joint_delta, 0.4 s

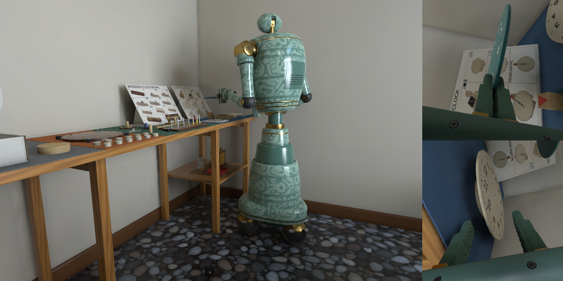R joints -5 24 -27 99 -125 -4 -125, 452 -138 846, 88 45 -16, 15 6 99, 55. L joints -7 0 -13 117 16 -22 83, 493 116 978, 96 -28 -7, -7 3 -100, 3. Torso joints 378. Base. Camera -1229 1386 983, 81 -56 -17, -57 -82 -2

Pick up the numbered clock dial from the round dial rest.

R555456500452487534482500 L500500500500500503499497 B500500500
